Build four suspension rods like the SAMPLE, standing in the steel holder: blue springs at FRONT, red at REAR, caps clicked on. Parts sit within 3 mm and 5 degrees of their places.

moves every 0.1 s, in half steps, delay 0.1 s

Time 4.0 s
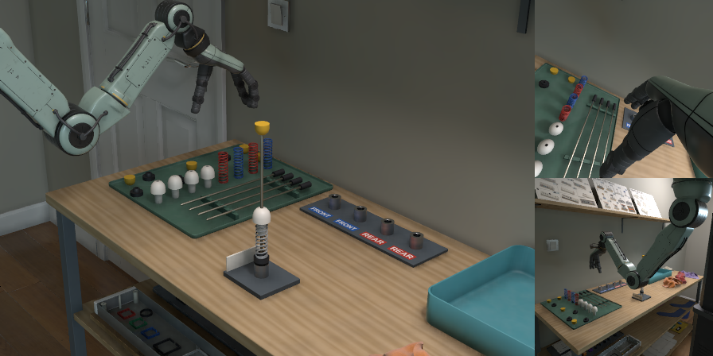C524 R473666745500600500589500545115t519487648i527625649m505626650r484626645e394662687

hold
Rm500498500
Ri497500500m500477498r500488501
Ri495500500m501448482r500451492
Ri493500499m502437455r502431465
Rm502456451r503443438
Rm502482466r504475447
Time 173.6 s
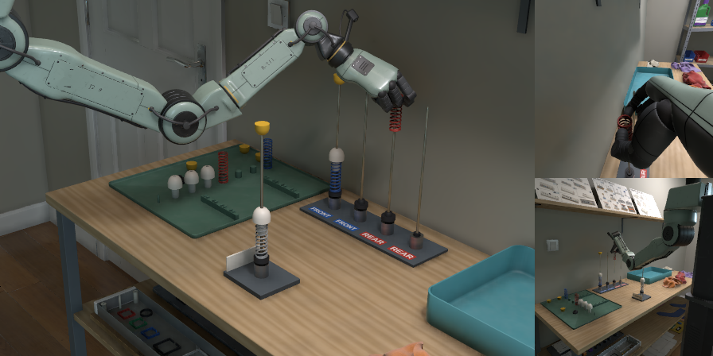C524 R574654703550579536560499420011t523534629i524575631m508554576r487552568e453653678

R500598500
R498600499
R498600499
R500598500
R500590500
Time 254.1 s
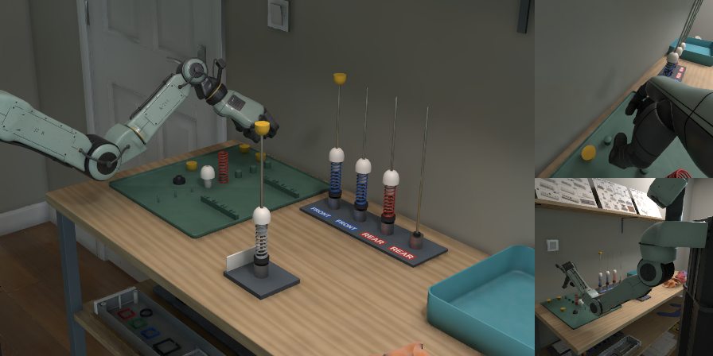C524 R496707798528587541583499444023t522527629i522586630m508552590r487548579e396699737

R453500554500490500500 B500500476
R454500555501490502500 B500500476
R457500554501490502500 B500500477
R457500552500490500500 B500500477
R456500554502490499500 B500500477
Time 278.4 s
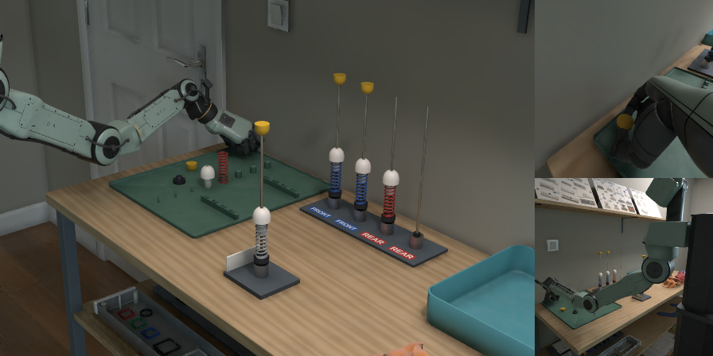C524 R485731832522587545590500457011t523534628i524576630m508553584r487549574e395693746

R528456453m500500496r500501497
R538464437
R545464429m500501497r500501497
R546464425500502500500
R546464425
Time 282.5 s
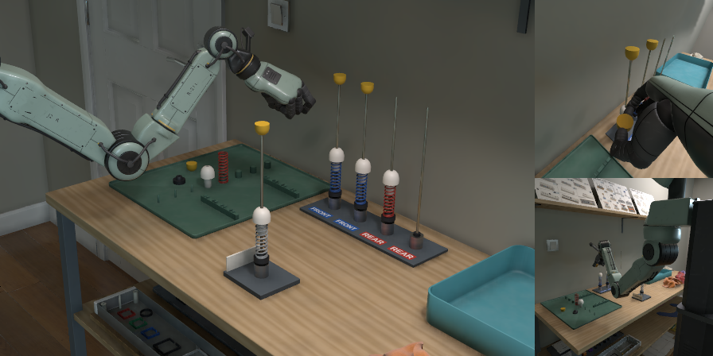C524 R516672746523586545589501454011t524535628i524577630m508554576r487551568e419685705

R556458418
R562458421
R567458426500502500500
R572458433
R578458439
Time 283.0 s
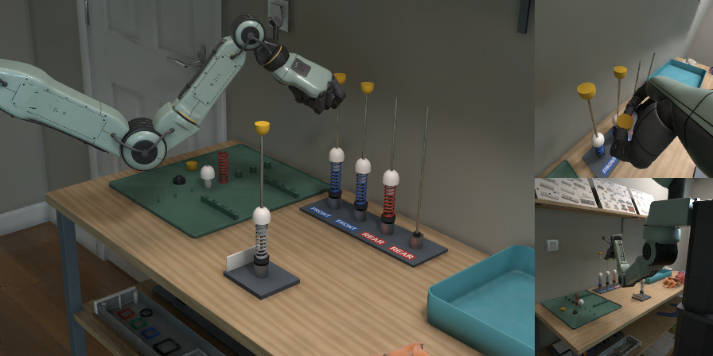C524 R532660722522587545588502453011t524535628i524577630m508554576r487551568e432672694

R581460444
R579462451
R575466456500504497500
R564470462
R556474467
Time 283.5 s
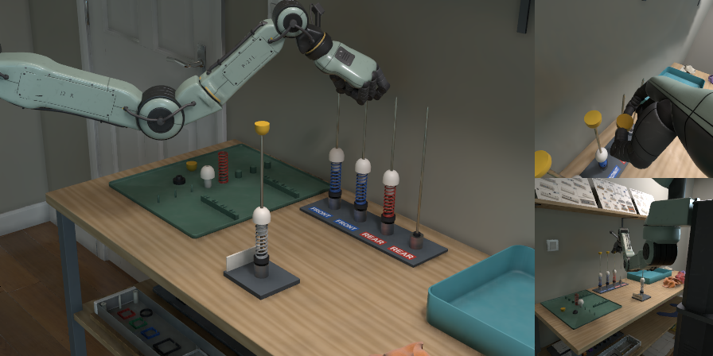C524 R556649706522587545588503453011t524535628i524577630m508554576r487551568e444649685

R552476472499502499500
R542480476
R531484485t501516493i503482491
R518492492500502497500
hold
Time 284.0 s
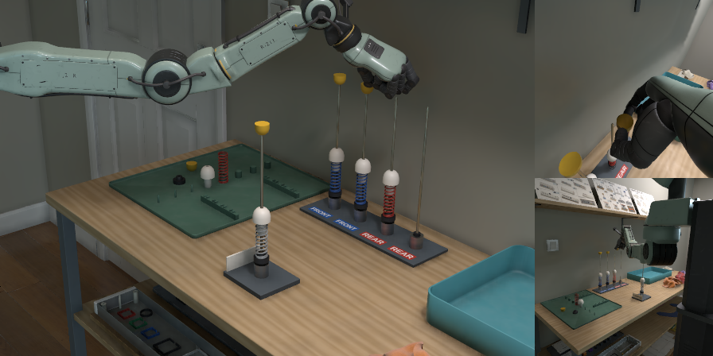C524 R568643698522587544588503452011t524535628i524577630m508554576r487551568e449629681

hold
hold
hold
R507502513
R515504522500500497500
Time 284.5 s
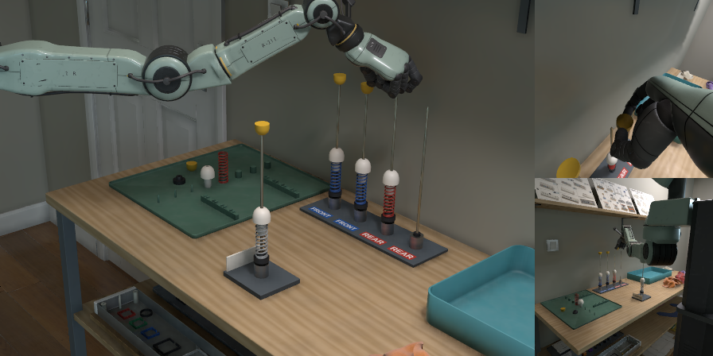C524 R569643698523587544587502451011t524535628i525577630m508554576r487551568e449628681

R513506527
R513508524
R509512514
R503514503
R500518500499500499500
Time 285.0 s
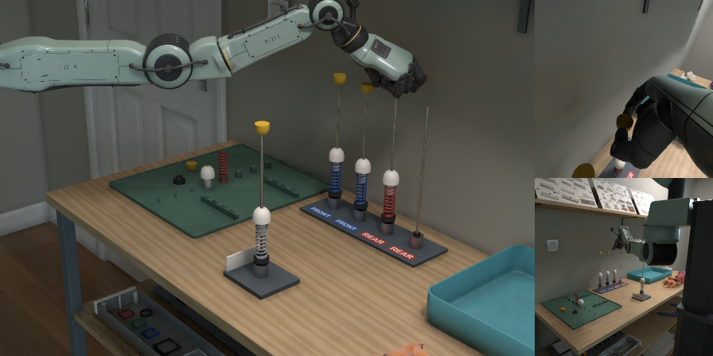C524 R573644703524587544587501452011t524535628i525577630m508554576r487551568e449623684

R500518500
R499518501
R500516500
R500516500
R500514500
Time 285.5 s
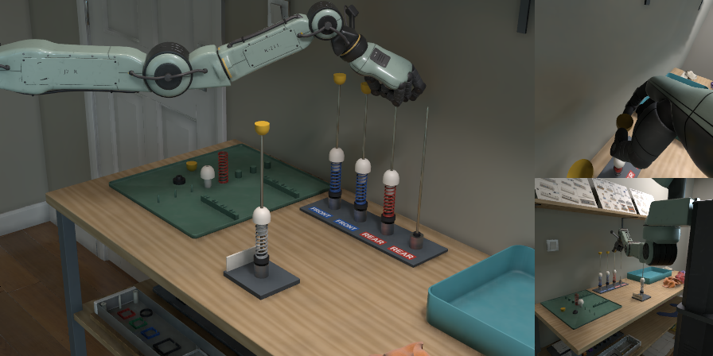C524 R573649703524587544587500451011t524535628i525577630m508554576r487551568e449627684

R500510500
hold
hold
R500500500
R500492500
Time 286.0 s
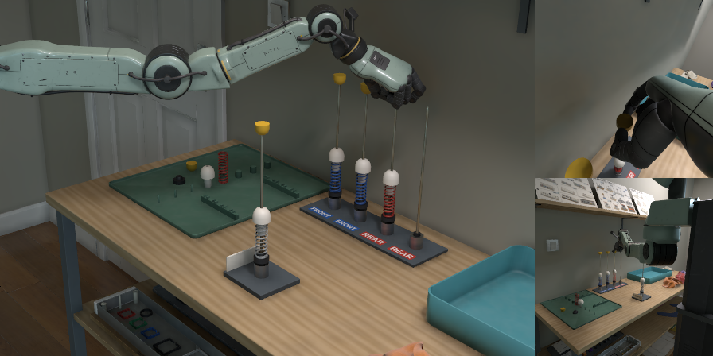C524 R573651703524587544587500451011t524535628i525576630m508554576r487551568e448628684

R501484501
R499480501
R497484500
hold
hold
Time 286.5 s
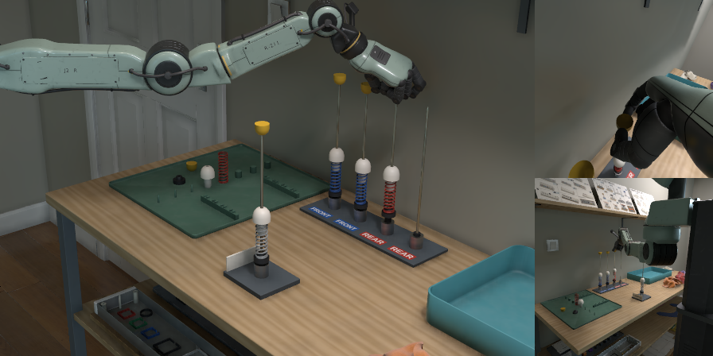C524 R573648703524587544587500451011t523535628i525576630m508554576r487551568e449626684

hold
hold
hold
R500504500
R500510500
R500512500
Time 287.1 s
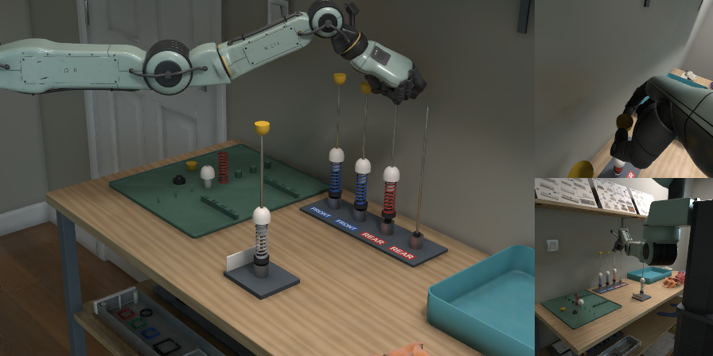C524 R573649703524587544587500451011t523535628i525576630m508554576r487551568e449626684

R500508500
R497504500
hold
hold
hold
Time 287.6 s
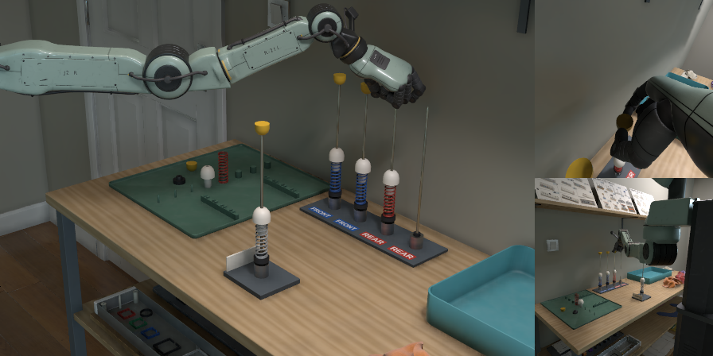C524 R573650703524587544587500451011t523535628i525576630m508554576r487551568e448628684

hold
Rt501508497i500491496
Rt499500500i500499500
R500500500t500499500i501500500
Ri501500500
Rt500499499i500500499
Rt500499499i500500499
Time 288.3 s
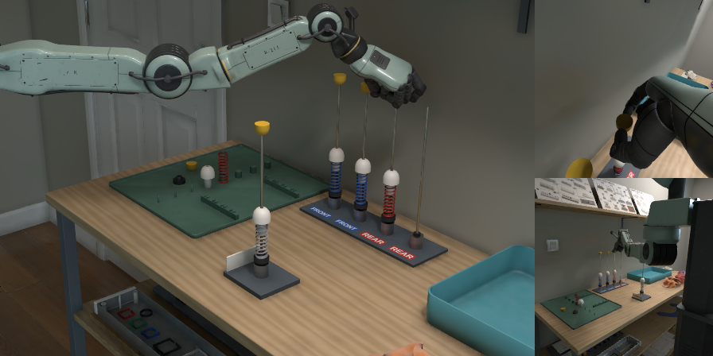C524 R573650703524587544587500451014t524533629i526579631m508554576r487551568e448628684

Rt500494501i499504499m500500501r500500501
Rt499491502i498509500m500499506r500498505
Rt499494500i497508500m500500507r500499506
Rt499499499i498503500m500500507r500499506
Rm500500507r500499506
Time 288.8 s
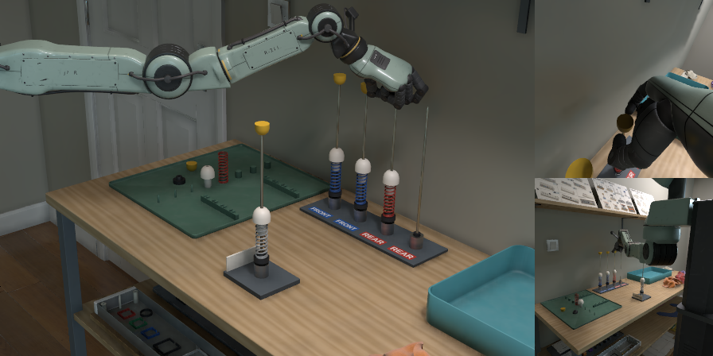C524 R573650703524587544587500451026t523525629i523587630m508553582r487550573e448628684

Rm500499506r500499505
Rt500501500r500499504
hold
hold
R491500492t500499500i500501500
R480498484
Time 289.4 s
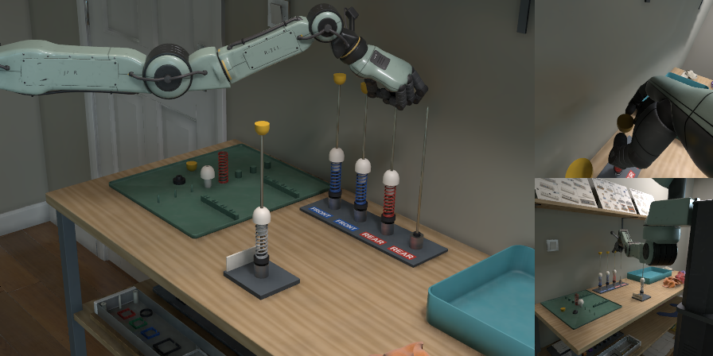C524 R573650703524587544587500451024t522526629i522586630m508552589r487548579e448628684

R468498478
R461496477501498499500
R453490491501496499500
R445480517501492496500
R437472540503490494500
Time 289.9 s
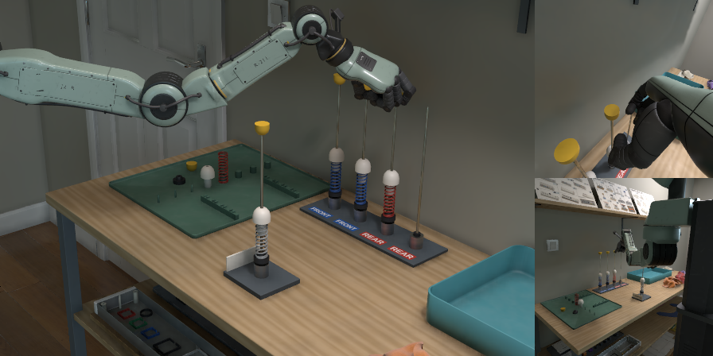C524 R564649698525586544588499452025t522525629i522587630m508552589r487548579e446644681

R432466557504488493500
R431462564503486491500
R430462566503484491500
R428462567503484491500
R430462566503486491500
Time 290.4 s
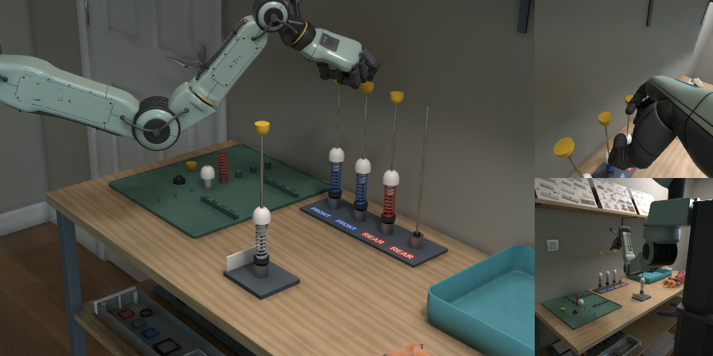C524 R545640713528582549592491462025t522525629i522587630m508552589r487548579e440659686

R431460567504486493500
R430460568504486493500
R430460566503484491500
R430462566504484490500
R430462566504486490500
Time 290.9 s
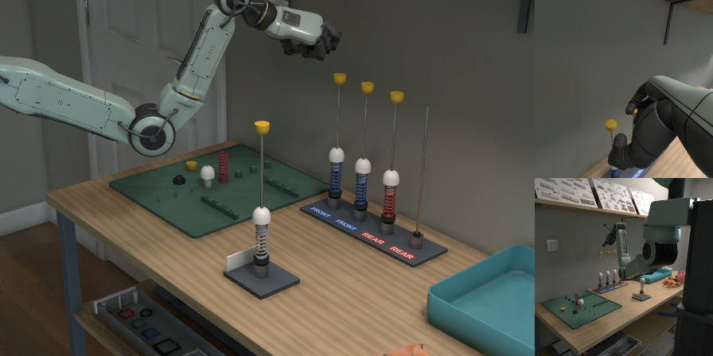C524 R526629731529578555595483473025t522525629i522587630m508552589r487548579e436665695

R430460568503486491500
R430460568503486491500
R430460566503486491500
R430460566504486490500
R430460566504486490500
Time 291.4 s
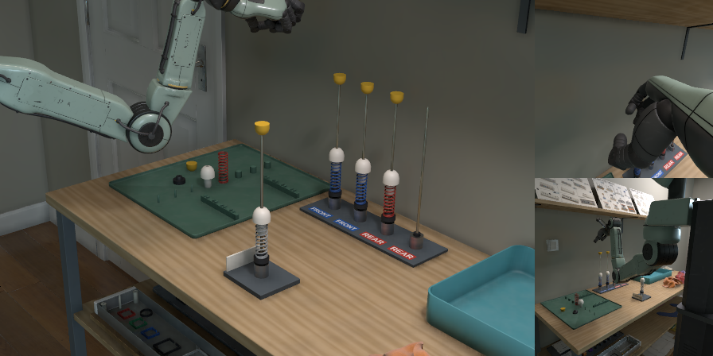C524 R506618748530574561595474484025t522525629i522587630m508552589r487548579e432667706

R431462564503486491500
R432462565503484491500
R431460567504484490500
R431460564504486490500
R434462561503488491500
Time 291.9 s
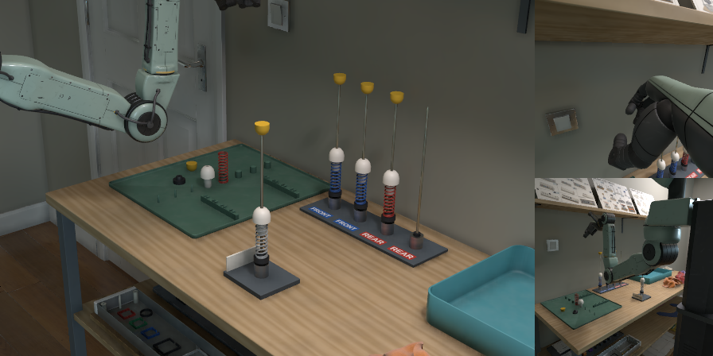C524 R486607767529569567594465496025t522525629i522587630m508552589r487548579e427665719

R438466557503488491500
R447472547503490491500
R465480531503494494500
R482488519501496499500
R493496507
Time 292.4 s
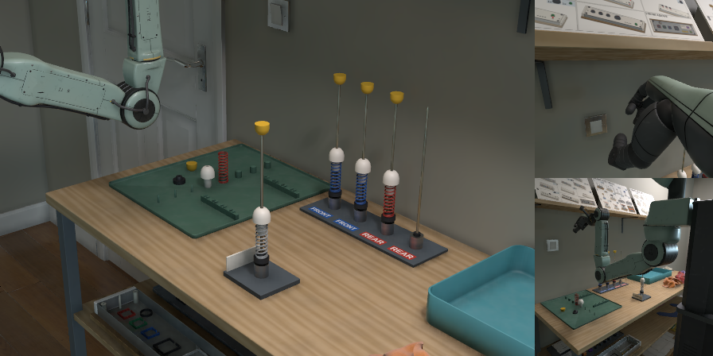C524 R471599780528565571591458503025t522525629i522587630m508552589r487548579e422662730

R500500500500498500500
hold
hold
B500500499
B500500496
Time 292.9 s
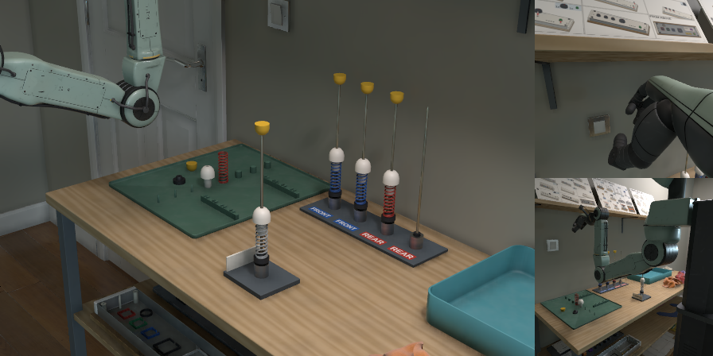C524 R470598781527565571591458504025t522525629i522587630m508552589r487548579e422662731

B500500492
B500500487
B500500482
B500500477
R501500498 B500500472
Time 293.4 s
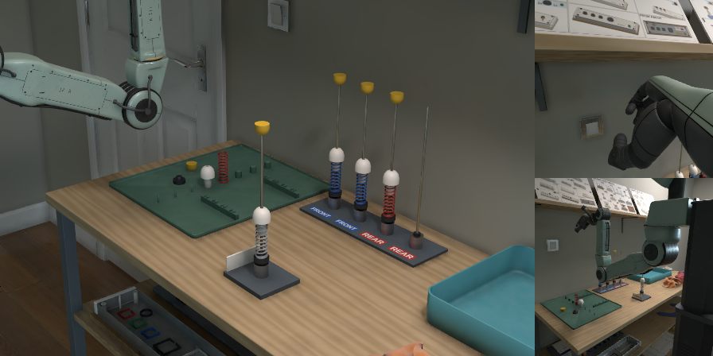C524 R473598777529565571591458501025t522525629i522587630m508552589r487548579e424662727

B500500468
B500500465
B500500461
B500500456
R499500497 B500500453
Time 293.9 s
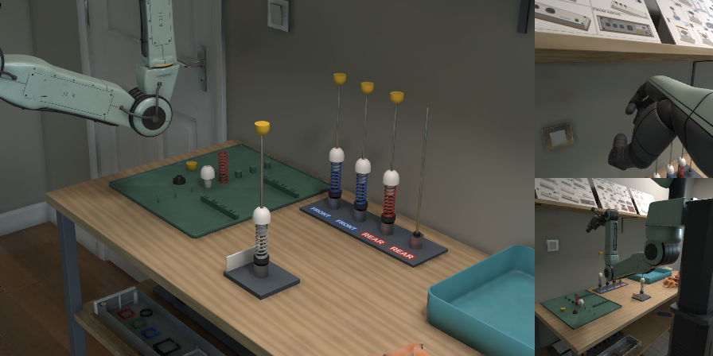C524 R486598759537565567590458491025t522525629i522587630m508552589r487548579e432662715

B500500450
B500500446
B500500443
B500500441
B500500438
